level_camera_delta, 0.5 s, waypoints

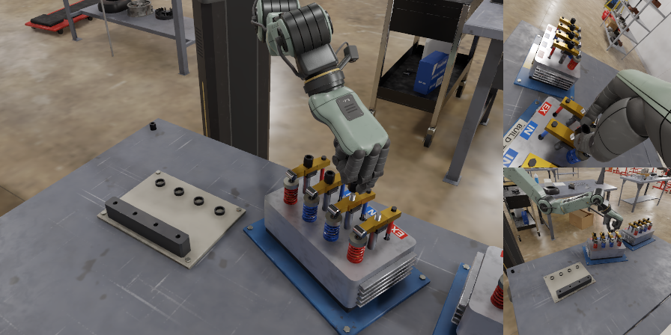R 172 486 594, 2 100 -2, 56 -3 -83, 3, tips 20 40 148, 22 71 150, 8 54 76, -13 52 68. Base. Camera 703, 0 61 79, 100 1 0

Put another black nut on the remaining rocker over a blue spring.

R500504500499500500497t501509497i501491497m500499501r500500500 B500500500
